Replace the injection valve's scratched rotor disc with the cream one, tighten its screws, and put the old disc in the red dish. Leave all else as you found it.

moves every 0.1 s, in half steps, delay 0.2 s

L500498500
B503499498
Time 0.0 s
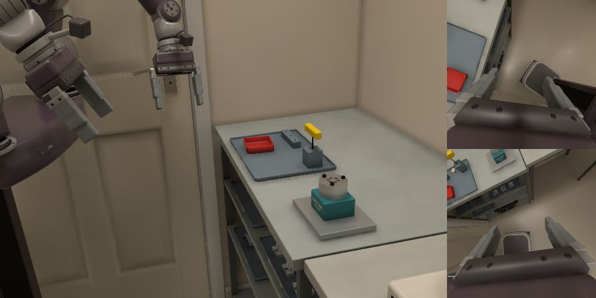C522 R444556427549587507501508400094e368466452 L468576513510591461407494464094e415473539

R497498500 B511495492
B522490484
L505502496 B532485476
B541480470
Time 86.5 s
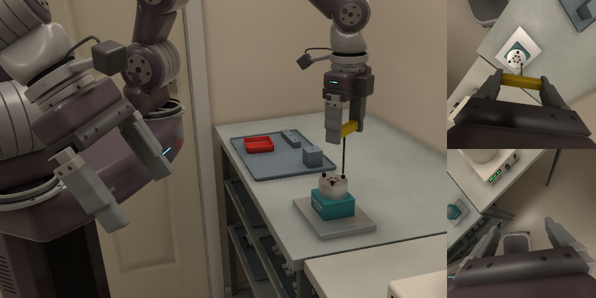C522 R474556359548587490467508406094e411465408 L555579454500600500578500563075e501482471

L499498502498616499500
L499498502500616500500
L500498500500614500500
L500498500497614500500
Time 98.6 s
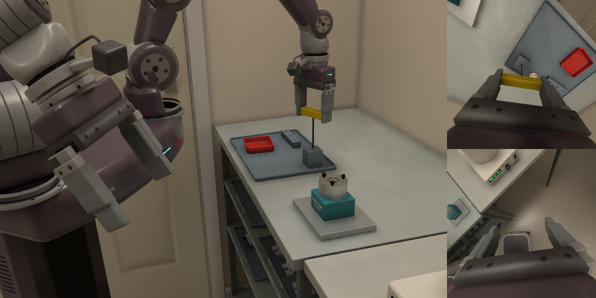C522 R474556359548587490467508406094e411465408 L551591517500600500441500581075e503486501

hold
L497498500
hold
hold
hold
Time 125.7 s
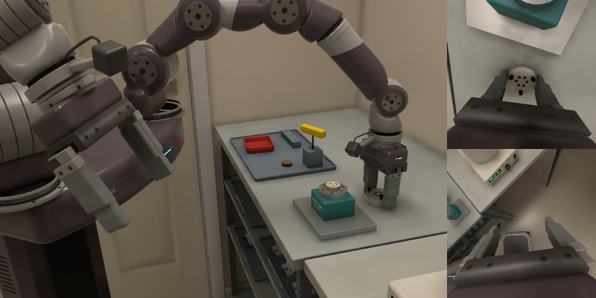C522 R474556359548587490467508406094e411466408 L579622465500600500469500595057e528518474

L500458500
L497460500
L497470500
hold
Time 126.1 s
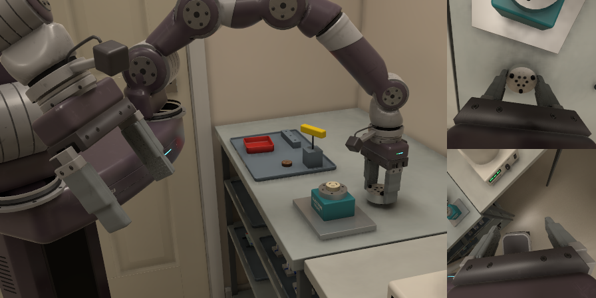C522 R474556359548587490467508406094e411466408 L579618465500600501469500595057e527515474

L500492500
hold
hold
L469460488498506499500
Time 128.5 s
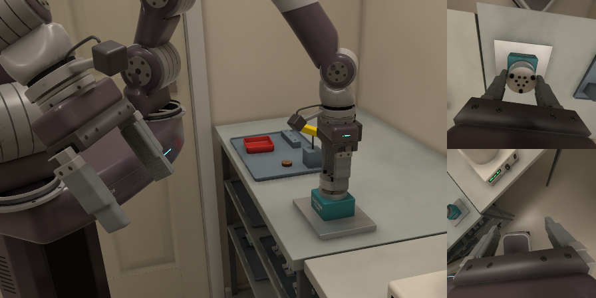C522 R474556359548587490467508406094e411466408 L550603452500600500487500599057e508493468

hold
L497496500
L496492502
hold
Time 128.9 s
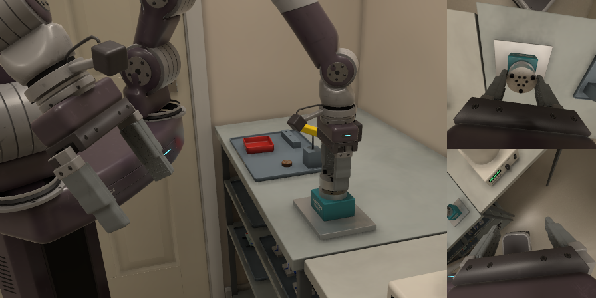C522 R474556359548587490467508406094e411466408 L550603452500600500487500599057e508493468

L500496500
L500500500
L497502500
L497500500
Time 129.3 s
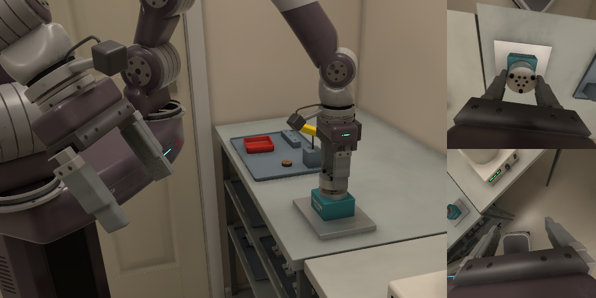C522 R474556359548587490467508406094e411466408 L550603452500600500487500599057e507493468

hold
hold
hold
L499500502500502500509
L499504502
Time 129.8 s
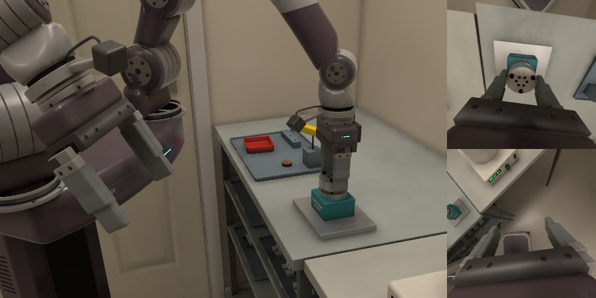C522 R474556359548587490467508406094e411466408 L550604452500600500487500599057e508493468

L497504500500500500509
L497506500500500500509
hold
hold
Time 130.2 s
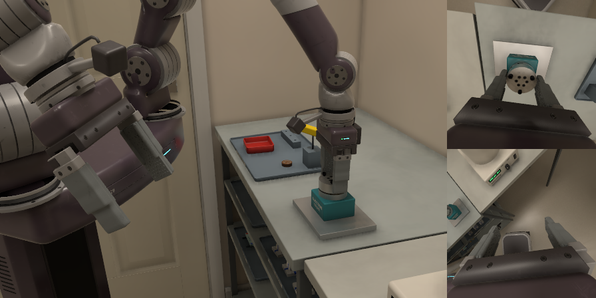C522 R474556359548587490467508406094e411466408 L550605452500600500488500599058e508494467

L499498502500500500516
hold
L499496502
L500474500
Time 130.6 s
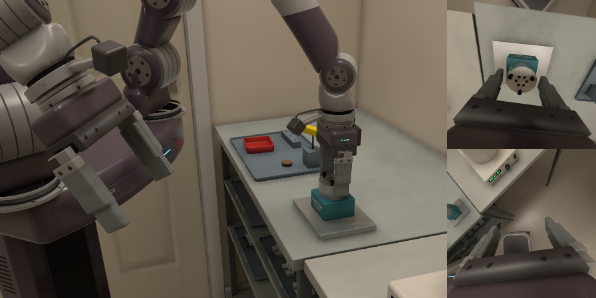C522 R474556359548587490467508406094e411466408 L550605452500600500488500599074e508494467

L498452499
L497456500
L497472500
L499486502
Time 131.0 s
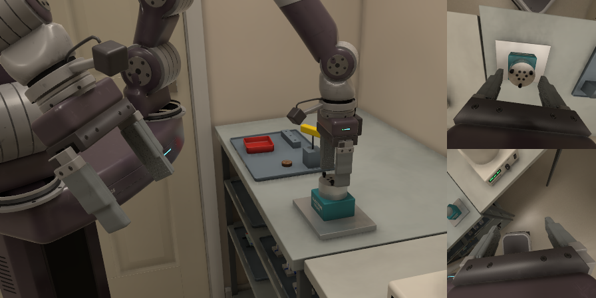C522 R474556359548587490467508406094e411466408 L550599452500600500488500599074e506491468

hold
hold
hold
L504496542500490500520
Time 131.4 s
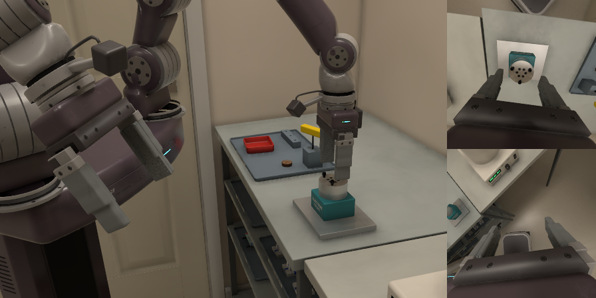C522 R474556359548587490467508406094e411466408 L550596453500600500488500599074e504489469

L508492585500480500500
L508490599500478500500
L508490599500478500500
L508490599503478500500
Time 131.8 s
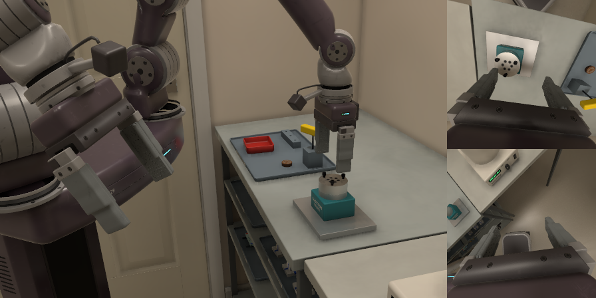C522 R474556359548587490467508406094e411466408 L551596464500600499479501598094e505488474

L505490600503478500500
L502490600500478500500
L499488600500476500500
L498490599503476500500
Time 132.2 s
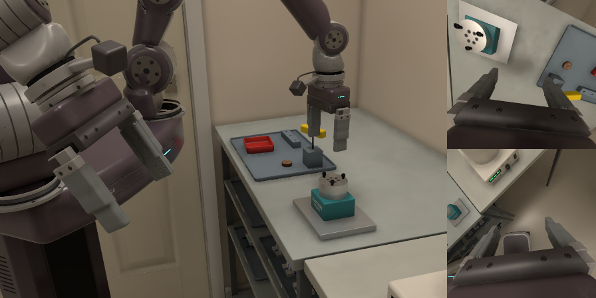C522 R474556359548587490467508406094e411466408 L553594484500600499464500593094e504487485

L496490595503478500500
L495492585503482500500
L496492571503484500500
L497494549503488500500
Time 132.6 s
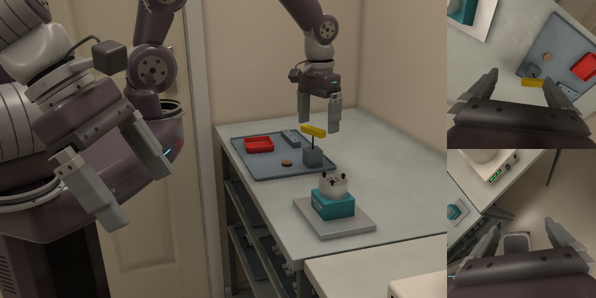C522 R474556359548587490467508406094e411466408 L552592508500600499447501585094e504487495

L496496529502494501500
L498496513
hold
hold
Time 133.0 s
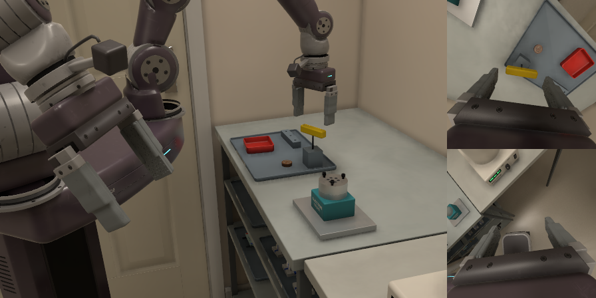C522 R474556359548587490467508406094e411466408 L551591517499600499441500581094e503487501

hold
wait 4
L498516499
L498534499
L498542499
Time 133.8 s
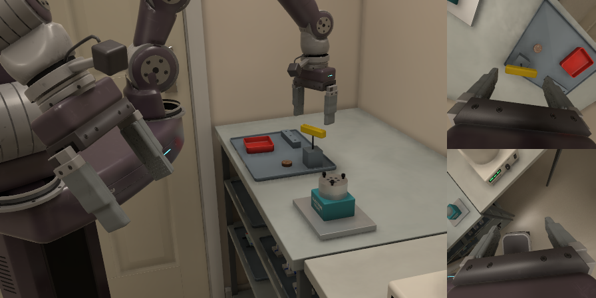C522 R474556359548587490467508406094e411466408 L552591517499600500441500581094e503487501

L498540499500500497500
L498530499
L498516499
hold
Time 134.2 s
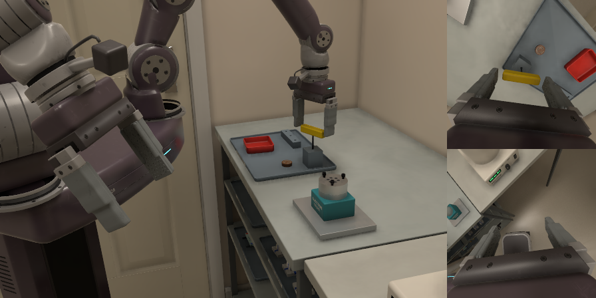C522 R474556359548587490467508406094e411466408 L552600517500600500441500581094e507492502

L498500499
L498498499500500500471
hold
hold
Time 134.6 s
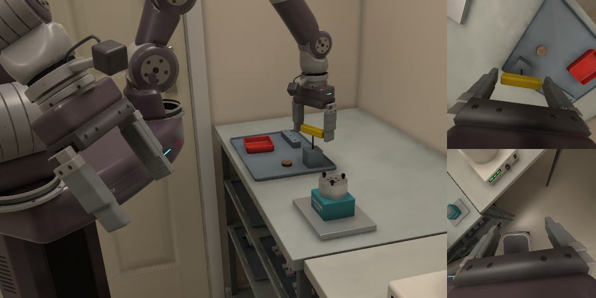C522 R474556359548587490467508406094e411466408 L552602517500600499441501581094e508493503

hold
L498494499
L500472500
L500448500
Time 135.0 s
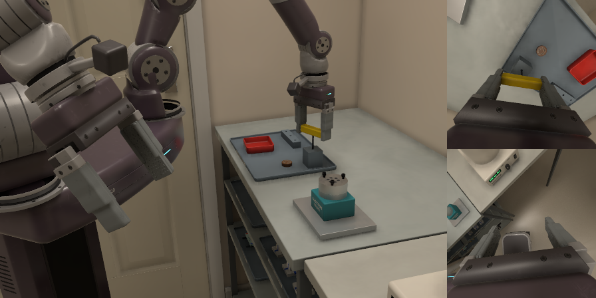C522 R474556359548587490467508406094e411466408 L552602517500600499441501581075e508493503

L497440500
L497444500
L505452504
L508464506
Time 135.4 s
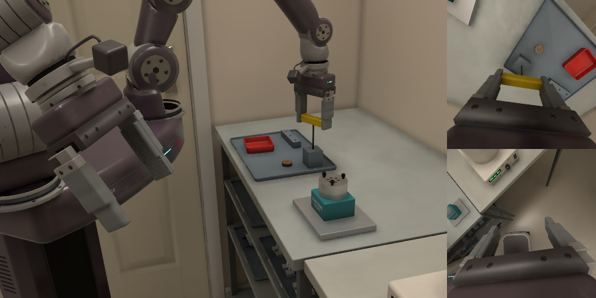C522 R474556359548587490467508406094e411466408 L552593517500600499441501581075e504488501

L506480505
hold
hold
hold
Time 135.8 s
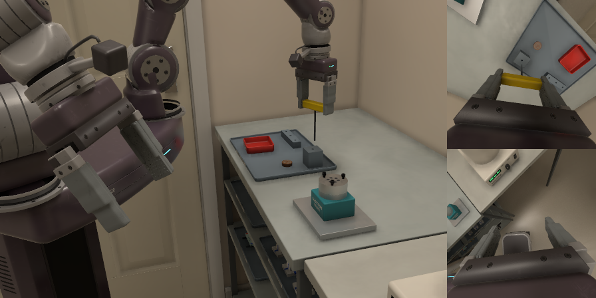C522 R474556359548587490467508406094e411466408 L553586518500600499441501581075e502485501

L490490459500468500500
L482484418502436501500
L478480403502428501500
L478480400500426500500
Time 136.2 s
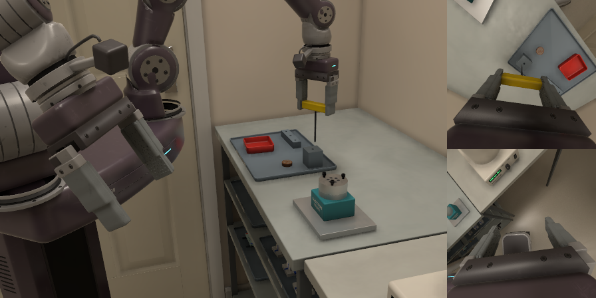C522 R474556360548587490467507406094e411466408 L552585512500600500428500570075e501484499

L478480403500424500500
L480482404499426502500
L480482404497426500500
L479482406498428499500
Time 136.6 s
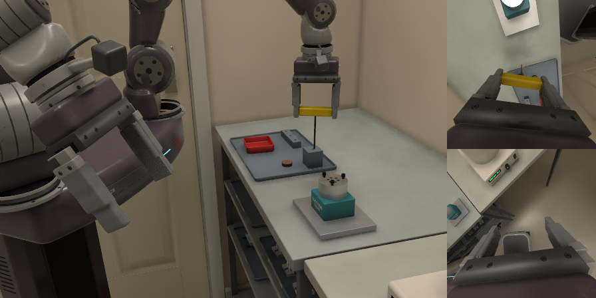C522 R474556359548587490467507406094e411466408 L548581491500600501402500520075e495480488

L481482417500436500500
L485486432499448502500
L489490453499464502500
L495494472498478499500
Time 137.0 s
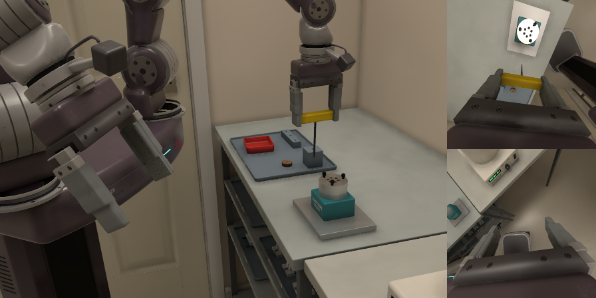C522 R474556359548587490467508406094e411466408 L544577472500600501405500469075e490477480

L497496488498490499500
hold
hold
hold
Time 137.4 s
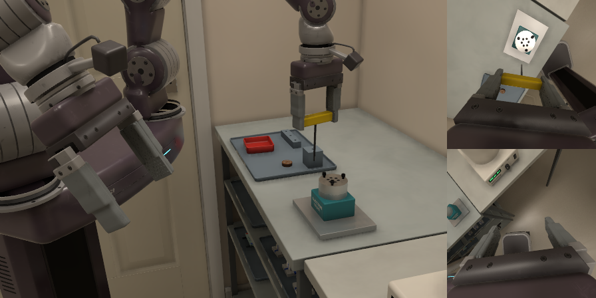C522 R474556359548587490467508406094e411466408 L543576466500600500410500456075e489477478

hold
L500500500
hold
hold
L499498502
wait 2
L506498482500502500500
L512498462500504500500
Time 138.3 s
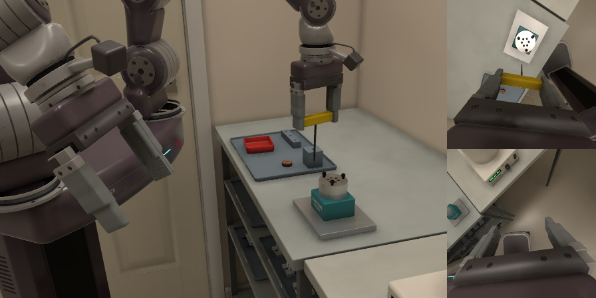C522 R474556359548587490467508406094e411466408 L543576466500600500410500456075e489477478

L514498453500504500500
L513498458500504500500
L509502474
L500508493
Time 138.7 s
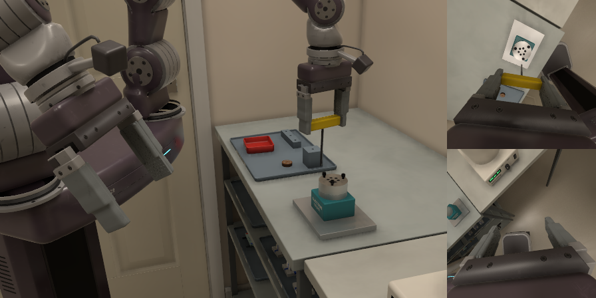C522 R474556359548587490467508406094e411466408 L545576458500600500409500458075e492478475

hold
L499500502
hold
hold
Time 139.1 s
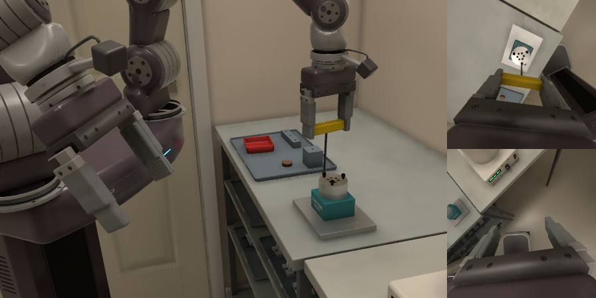C522 R474556359548587490467508406094e411466408 L546578456500600500409500459075e494479473

L500502500
L499504502
L497506500
L497508500
L497508500
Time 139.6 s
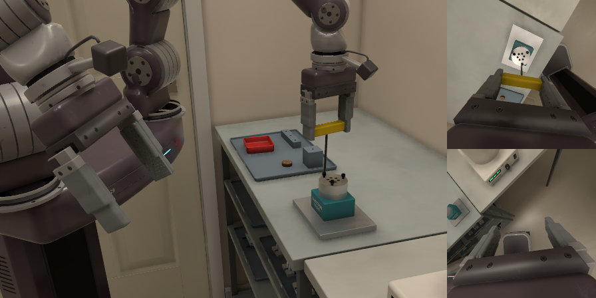C522 R474556359548587490467508406094e411466408 L546578456500600500409500459075e494479473

L499512502
L497512500
hold
hold
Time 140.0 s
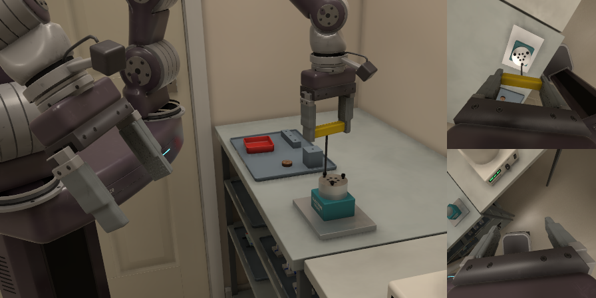C522 R474556359548587490467508406094e411466408 L547579456501600501409501459075e494480473

L497506500498550503500
L497502500498598503500
L497502500499612502500
L498502499499612502500
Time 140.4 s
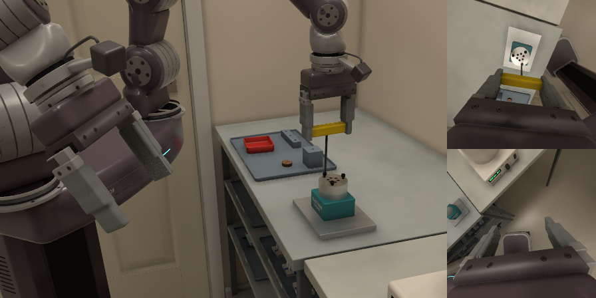C522 R474556359548587490467508406094e411466408 L546579456501600500401501484075e494480473

L496502499499612502500
L496502499498612499500
L497500500498612499500
L499500502499612502500
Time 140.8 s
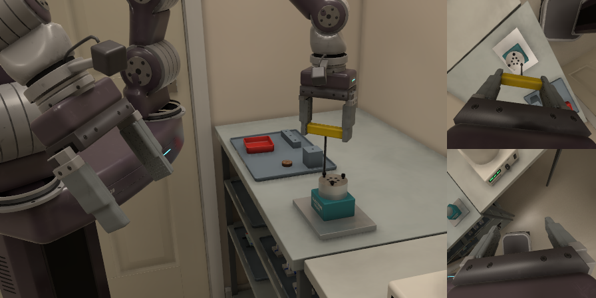C522 R474556359548587490467508406094e411466408 L546579456500600500424500565075e494480473

L499500502499612502500
L499500502500612500500
L497502500498612499500
L499502502498612499500
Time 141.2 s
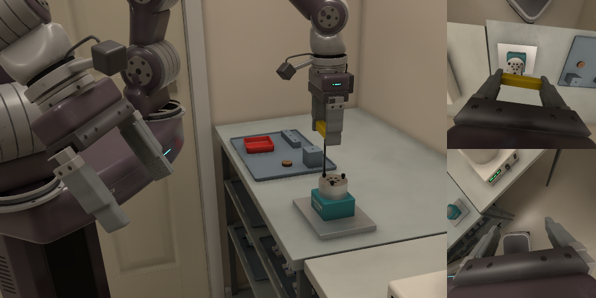C522 R474556359548587490467508406094e411466408 L546580456500600500500500600075e494480473

L499502502500612500500
L499502502500612500500
L499502502500612500500
L499502502500612500500
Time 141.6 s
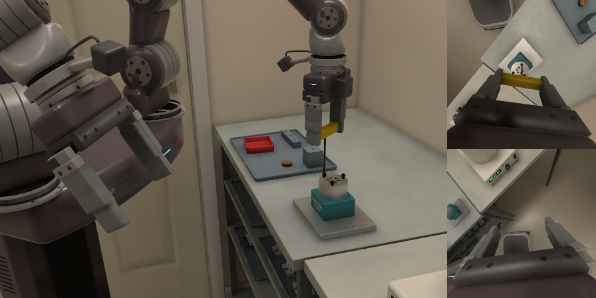C522 R474556359548587490467508406094e411466408 L546580456500600500577500564075e494480473

L500502503498612499500
L500502503497612500500
L500504503500614500500
L500504500501614498500
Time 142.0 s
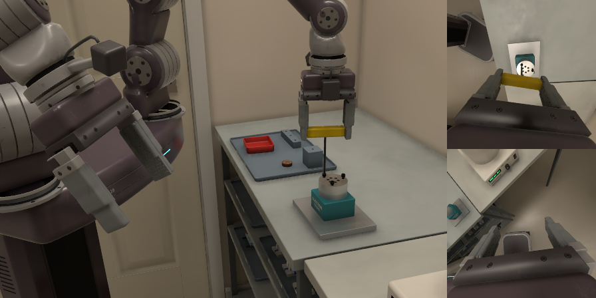C522 R474556359548587490467508406094e411466408 L546580457500600499599500484075e495480473

L500504500500612500500
L502504501498612499500
L502504501498612499500
L502504501498604499500
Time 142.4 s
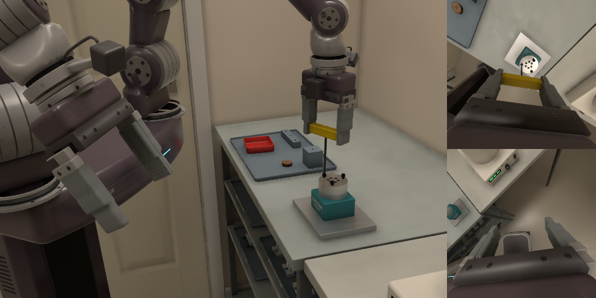C522 R474556359548587490467508406094e411466408 L546580457499600500551501414075e495480473

L500504500500564500500
L500504500500522500500
hold
hold
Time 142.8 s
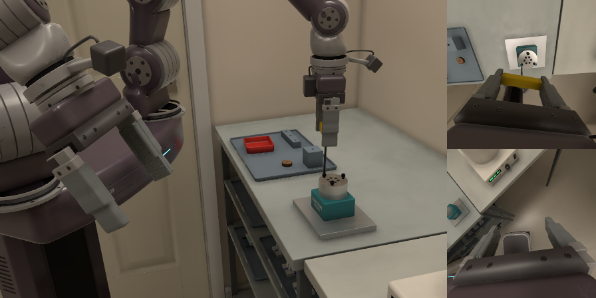C522 R474556359548587490467508406094e411466408 L546580456500600500492500400075e495480473

L500496500
L500488500500490500500
L500486500500450500500
L499492502501406498500
L496498502501390498500
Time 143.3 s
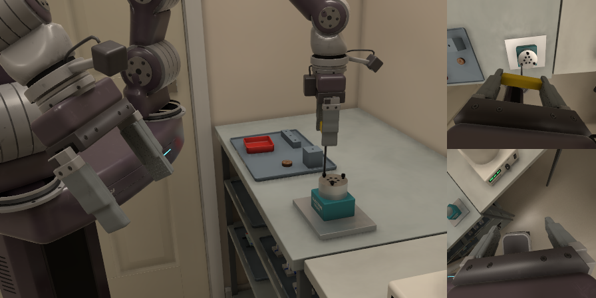C522 R474556359548587490467508406094e411466408 L546579456499600500494500400075e495480473

L497498500503388500500
L497498500502386501500
L497500500500386500500
L497500500500386500500
